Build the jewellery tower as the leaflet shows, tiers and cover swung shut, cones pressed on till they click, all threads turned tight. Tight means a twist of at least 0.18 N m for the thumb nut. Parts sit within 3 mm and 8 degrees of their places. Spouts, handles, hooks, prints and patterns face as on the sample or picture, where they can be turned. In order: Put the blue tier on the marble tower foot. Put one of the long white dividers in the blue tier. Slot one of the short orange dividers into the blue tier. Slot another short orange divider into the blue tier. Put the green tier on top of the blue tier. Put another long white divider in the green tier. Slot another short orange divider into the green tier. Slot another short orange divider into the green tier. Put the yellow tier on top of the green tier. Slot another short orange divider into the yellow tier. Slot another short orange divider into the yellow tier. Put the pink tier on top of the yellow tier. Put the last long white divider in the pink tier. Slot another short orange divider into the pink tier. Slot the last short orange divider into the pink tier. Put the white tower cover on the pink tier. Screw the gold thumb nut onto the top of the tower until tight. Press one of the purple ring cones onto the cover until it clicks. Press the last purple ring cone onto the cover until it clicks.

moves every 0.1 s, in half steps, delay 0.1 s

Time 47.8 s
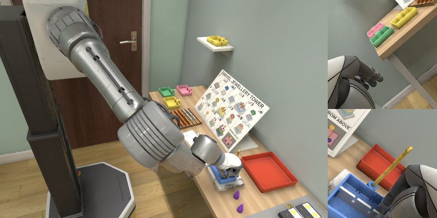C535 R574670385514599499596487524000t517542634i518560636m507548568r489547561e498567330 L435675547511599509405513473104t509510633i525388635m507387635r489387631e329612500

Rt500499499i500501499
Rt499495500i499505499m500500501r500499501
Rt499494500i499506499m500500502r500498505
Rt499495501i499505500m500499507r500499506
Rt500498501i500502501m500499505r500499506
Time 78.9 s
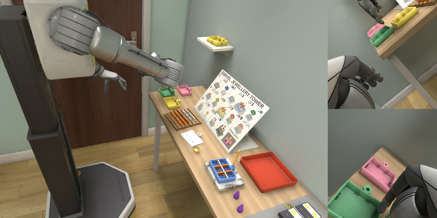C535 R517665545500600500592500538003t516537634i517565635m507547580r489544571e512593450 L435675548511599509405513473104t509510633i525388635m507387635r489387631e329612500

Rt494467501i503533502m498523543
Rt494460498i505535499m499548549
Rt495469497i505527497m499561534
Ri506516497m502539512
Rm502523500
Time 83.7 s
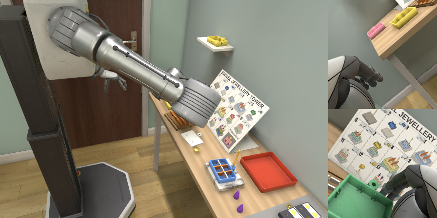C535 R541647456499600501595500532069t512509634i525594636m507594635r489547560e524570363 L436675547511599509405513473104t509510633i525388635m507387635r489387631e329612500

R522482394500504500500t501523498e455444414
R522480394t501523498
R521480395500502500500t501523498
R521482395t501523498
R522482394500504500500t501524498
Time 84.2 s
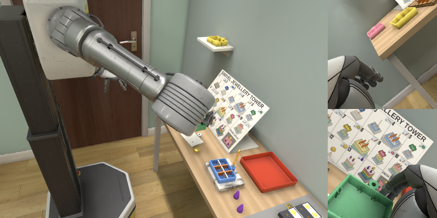C535 R547642428499600502595500530069t512509634i525594636m507594635r489547560e511555339 L436675547511599509405513473104t509510633i525388635m507387635r489387631e329612500

R522482394t501524498
R521480397500502500500t501524498e444438456
R521480397500504500500t501524497i500488499e447440463
R522478399t501524497e450444471
R520482399t501524498
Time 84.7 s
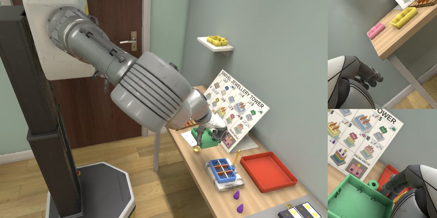C535 R554638400499600502596500528068t512509634i526594636m507594635r489547560e496540325 L436675547511599509405513473104t509510633i525388635m507387635r489387631e330612500

R515484419500502500500t501523498
R510488444t501523498
R505492470t501524498
R502496488t501524498i499489500
R499496498t501524498
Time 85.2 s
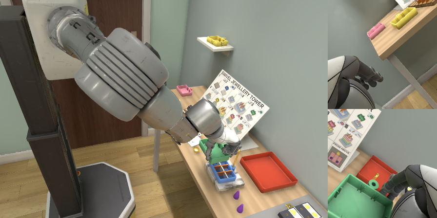C535 R558635381499600502596500526068t512509634i526593635m507594635r489547560e487531321 L435675547511599509405513473104t509510633i525388635m507387635r489387631e329612500

Rt501524498
Rt501523498
Rt501523498
Rt501523498
Rt501523498
R497498503t501523498
R496498506t501523498
Rt501523498
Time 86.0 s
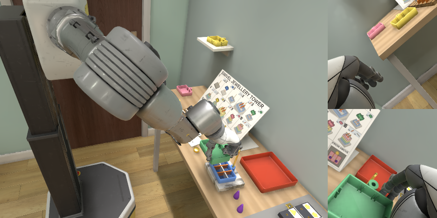C535 R558635380499600502596500526069t512509634i526594635m507594635r489547560e486531321 L436675547511599509405513473104t509510633i525388635m507387635r489387631e329612500

Rt501523498
Rt501523498
Rt501523498
R503496503t501523498
R520496507t501523498
R537496513500502500500t501523498
R552496516t501523498
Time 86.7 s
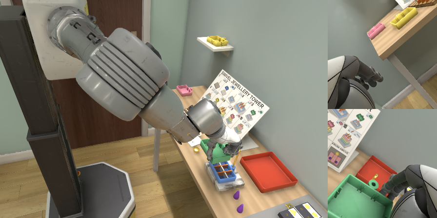C535 R560635381499600502596500526069t512509634i526594635m507594635r489547560e488532322 L435675547511599509405513473104t509510633i525388635m507387635r489387631e329612500

R559496518500504500500t501523498
R554500517t501523498
R540504514502502499500t501523498
R520510507t501523498
R505514502t502523498
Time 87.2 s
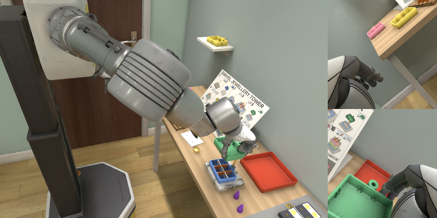C535 R574636385498600503597501524069t512509634i526594635m507594635r489547560e496536326 L436675547511599509405513473104t509510633i525388635m507387635r489387631e329612500

R496522501t502523498
R496530500t502524498
R498546501t502523498
R499558503t502523498
R496564501t502523498e513546510
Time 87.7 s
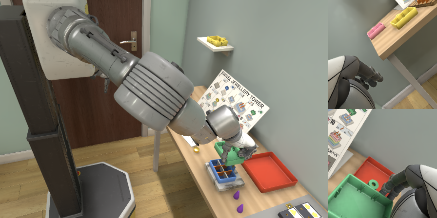C535 R574644385499600503597501524069t512509634i526594636m507594635r489547560e498543327 L435675547511599509405513473104t509510633i525388635m507387635r489387631e329612500

R496562501t502524498
R496556501t502524498
R496548501t502523498
R498534501t502523498
R498520501t502523498
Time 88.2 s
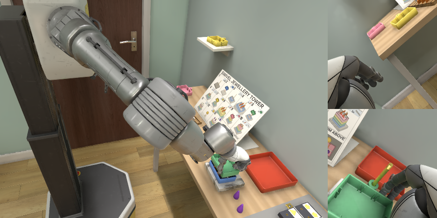C535 R574660385499600503597501524069t512509634i526594636m507594635r489547560e501555330 L436675547511599509405513473104t509510633i525388635m507387635r489387631e329612500

Rt502523498
Rt502524498
Rt502523498
Rt502523498
Rt501515499i499492500m500493499
Rt500504500i500498500m500498500
Rt500499500i500501500m500501500
hold
Ri500501500m500501500
Rt500499500i500501500m500501500
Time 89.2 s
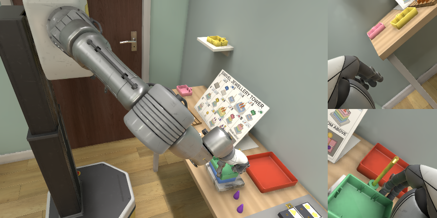C535 R574663385499600503597501524073t511507634i526595635m507596635r489547560e501558330 L436675547511599509405513473104t509510633i525388635m507387635r489387631e330612500

Rt499497500i500504500m500504500
Rt499493500i500506500m500506500r500498504
Rt499495500r500497507
Ri499502500m500502500r500497507
R498494501r500499506
R497482499r500499504
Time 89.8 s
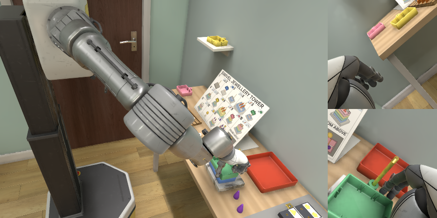C535 R574663385499600503597501524084t510501634i526601636m507601635r489544567e501558330 L436675547511599509405513473104t509510633i525388635m507387635r489387631e330612500

R499472496r500500503
R499468496r500500502
R499470498
R500480500
R498490501
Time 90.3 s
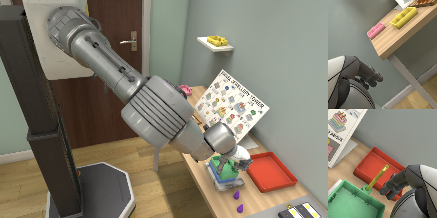C535 R575657384499600503597500524084t510501634i525601636m507601636r489544571e500553329 L435675547511599509405513473104t509510633i525388635m507387635r489387631e329612500

hold
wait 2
Ri500501500m499497499
Rt499497500i497504500m498478494
Rt499493500i494508500m498457477
Rt499491499i493509499m500455458
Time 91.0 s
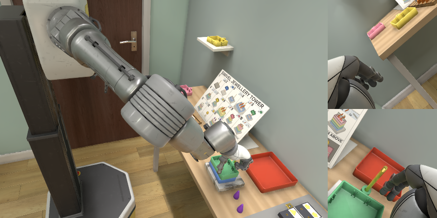C535 R575656384499600503597501524082t510500634i525603636m506595634r489544571e500552329 L436675547511599509405513473104t509510633i525388635m507387635r489387631e329612500

Rt499492499i494506499m501469457
hold
hold
Rm501499493
Rt500503501i499499500
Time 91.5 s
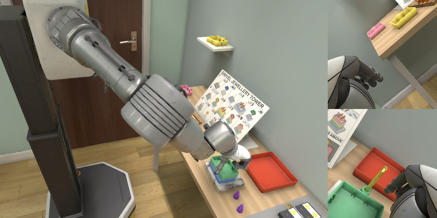C535 R575656384499600503597500524073t509489633i517611635m506547586r489544571e500552329 L436675547511599509405513473104t509510633i525388635m507387635r489387631e329612500

R482498498t501506501i500496501
R462498496499498498500t502509501i500493501
R433498499t502511500i500492500
R406502507499496498500t502510500e461492472
R397504522500496496500t502509500i500497498e465500477
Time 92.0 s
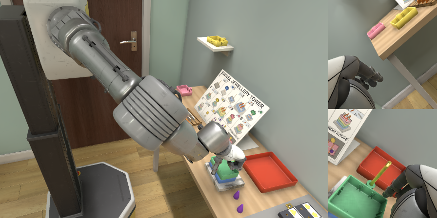C535 R567657384500600502597500525058t510499634i516601637m507547581r489544571e496552326 L436675547511599509405513473104t509510633i525388635m507387635r489387631e329612500

R398504541500494496500t502509500i500496499
R410506560501494497500t502510500i500493499
R421508577501496497500t502510500i500491500
R433510587501496497500t502510500i500490500
R443508596501494497500t502509500i500489500e526558528
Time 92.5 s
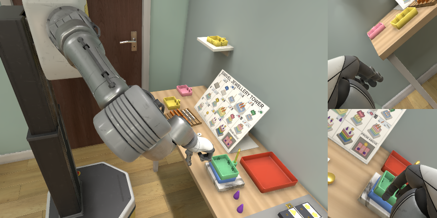C535 R543658396504600503596496529039t513514634i516592635m507547581r489544571e490556323 L435675547511599509405513473104t509510633i525388635m507387635r489387631e329612500

R454508600t501508500i500489500e534564538
R462508605499496498500t501507500i500489500e538574547
R469510605499496498500t501506500i500489500e539578555
R476508607501496497500t501508500i500489500e538578564
R481506609501496497500t501509500e540574572
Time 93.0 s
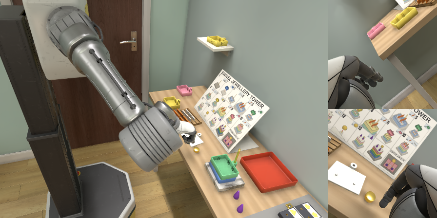C535 R532661422506600503594494532019t515526634i516575636m507547580r489544571e499574333 L436675547511599509405513473104t509510633i525388635m507387635r489387631e330612500

R487508608500496496500t501509500i500494500e539570581
R494508610500494496500t500503500i500496500e537564588
R503506611t500503500e536556591
R514506606501496497500t500503499i501494499m500500499e534546592
R524506604500496496500t500499500i500499500m499500500e532534593
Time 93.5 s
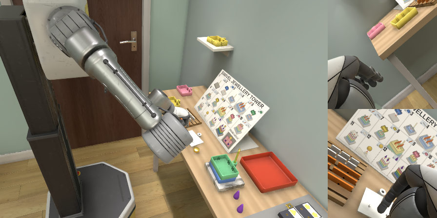C535 R530663451508600504593491536005t516535634i517565636m507547580r489544571e509592355 L436675547511599509405513473104t509510633i525388635m507387635r489387631e330612500

R537504599500494496500t500501500i500501500e531522589
R550502594500494496500e531512583
R563502583503496497500t500501500e529502572
R572502573503496497500e527494567
R566500553
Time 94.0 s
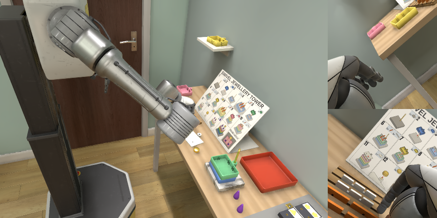C535 R542665477511599504591488540003t516537634i517564635m506547581r489544571e518598379 L435675547511599509405513473104t509510633i525388635m507387635r489387631e330612500

R552498533501498497500
R532496515
R513498506
R504498500501500497500
hold
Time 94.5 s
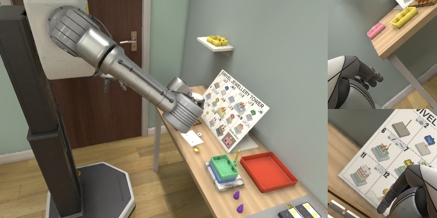C535 R554665486512599505590487541003t516537634i517564635m506547581r489544571e521596387 L435675547511599509405513473104t509510633i525388635m507387635r489387631e329612500

hold
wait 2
R497498497
R499500496
R499500496
hold
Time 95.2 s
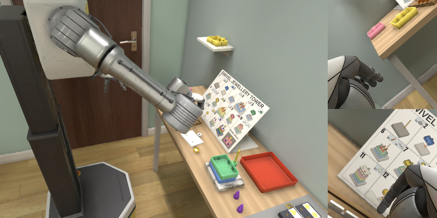C535 R554666486513599505590486541003t516537634i517564635m506547581r489544571e521596387 L435675547511599509405513473104t509510633i525388635m507387635r489387631e329612500

hold
R498508501
R496518501500498500500
R496526501e496510506
R497530499e494510507
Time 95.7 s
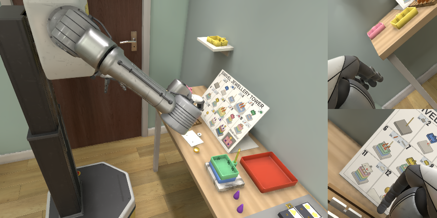C535 R554668486513599505590486542003t516537634i517564635m506547581r489544571e520598387 L435675547511599509405513473104t509510633i525388635m507387635r489387631e329612500

R498528501
R498522501
R497512499
hold
hold
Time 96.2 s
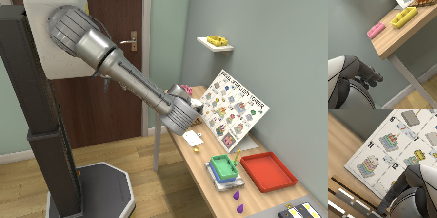C535 R554674486513599505590486542002t516538634i517564635m506547581r489544571e518600388 L435675547511599509405513473104t509510633i525388635m507387635r489387631e329612500

Rt500498501
Rt500499501i500499500
Rt500503500i500495500
Rt500504500
Rt501505500i501495500
Ri501495500
Rt501504500i501495500
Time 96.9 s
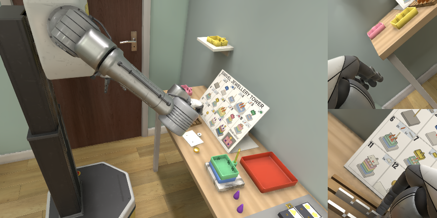C535 R554674486513599505590486542000t517541634i518560636m506547580r489544571e518600388 L435675547511599509405513473104t509510633i525388635m507387635r489387631e329612500

Rt501515494i502484493m501500498r500500499
Rt504531485i506469483m501500496r500500497
Rt506542474i510459471
R498486501t505541475i509460473m500500497r500500497
R499470498t505541476i509459473m500500497r500500497
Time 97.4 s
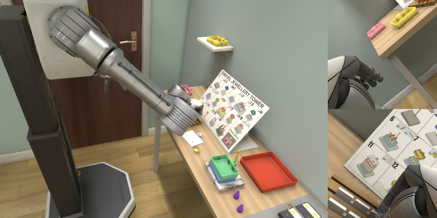C535 R554674486513599505590486542000t518544633i518557635m507547577r489544568e518600388 L435675547511599509405513473104t509510633i525388635m507387635r489387631e329612500

R498448490t505540476i509458472m500500497r500500497
R493434477t505539477m500500497r500500497e518462469
R487432451500502500500t505539477m500500497r500501497e513456447
R481440426500504500500t505539477m500500497r500501497e503460426
R481448409500506500500t505539477m500500497r500501497e491462413
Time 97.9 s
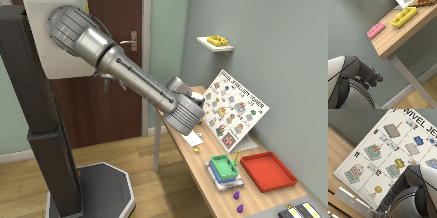C535 R552660479513599506590486541000t518545633i518558635m507547572r489544564e521593381 L436675548511599509405513473104t509510633i525388635m507387635r489387631e329612500

R482456402501506502500t505539477m500500497e483460410
R490466399501506502500t505539477m500501497r500501498e476456408
R497474396498506501500t505539477e473454410
R503482393498504501500t505539477m500501499r500502499e466450410
R507488394500504500500t505539477e462450414
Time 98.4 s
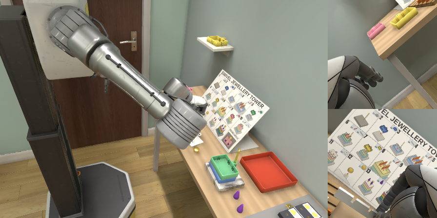C535 R550650452513599505592486536000t518545633i518558635m507548568r489546561e516582357 L435675547511599509405513473104t509510633i525388635m507387635r489387631e329612500

R512492394500506500500t505539477e457450420
R516496395500506500500t505539477i509457471e457448429
R521496397500506500500t505539477e457444435
R526500397500506500500t505539477
R531504399498506501500t505539477
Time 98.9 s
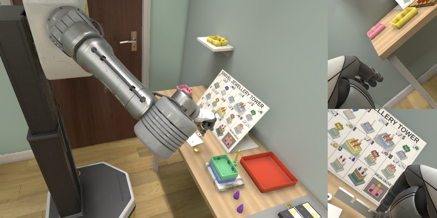C535 R554649424513599505594486532000t518545633i518558635m507548568r489547560e505568336 L435675547511599509405513473104t509510633i525388635m507387635r489387631e329612500

R536506402t505539477
R541508404500506500500t505539477
R547508406500506500500t505539477e476472477
R551510411500506500500t505539477e483476483
R552510419499506498500t505539477e490488491
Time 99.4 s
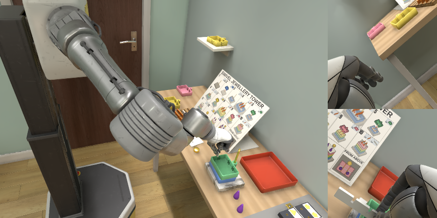C535 R565651398513599504595487527000t518545633i518558635m507548568r489547560e495558326 L436675547511599509405513473104t509510633i525388635m507387635r489387631e330612500

R542510438t505539477e491496493
R530506456500502500500t505539477e494500496
R515502477t505539477e500500500
R505500491t505539477
Rt505539477
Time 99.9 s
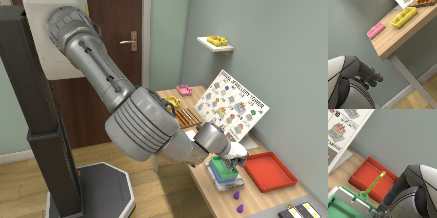C535 R574654385513599504596487525000t518545633i518558635m507548568r489547560e494557325 L436675547511599509405513473104t509510633i525388635m507387635r489387631e329612500

Rt505539477
Rt505538477
Rt505538478
Rt505538478
Rt505538478
R497496503t505538478
Rt505538478
R497496503t505538478
Rt505538478
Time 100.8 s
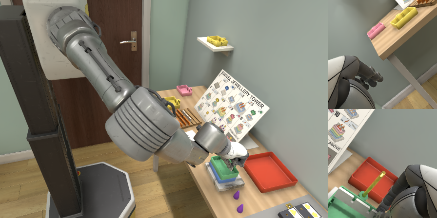C535 R574654385513599504596487525000t518545633i518558635m507548568r489547560e494557325 L436675547511599509405513473104t509510633i525388635m507387635r489387631e329612500

Rt505538478
Rt505538478
R498502501501500497500t505538478
R496508500500500496500t505538478
R496514500500502494500t505538478
R496518501t505538478
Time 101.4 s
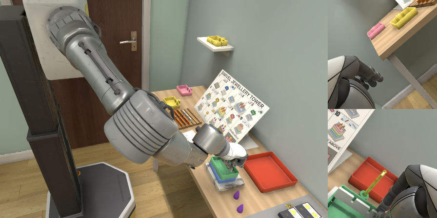C535 R574655385515599504596485525000t518545633i518558635m507548568r489547560e493558325 L436675547511599509405513473104t509510633i525388635m507387635r489387631e329612500

R497522503t505538478
R498524501t505538478
R498522501t505538478
R498518501t505538478
R498510501t505538478i510457470
